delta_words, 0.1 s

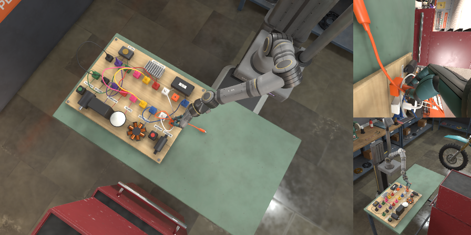R -9 1115 255, -69 70 19, -36 -11 -92, 0, tips 9 31 104, 13 49 107, 6 38 53. Base. Camera 1159, 0 97 24, 100 0 0

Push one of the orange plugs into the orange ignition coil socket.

R down 5 away 2 tipaway 1 cw 4t507530485i508463479m500500499 B500500500
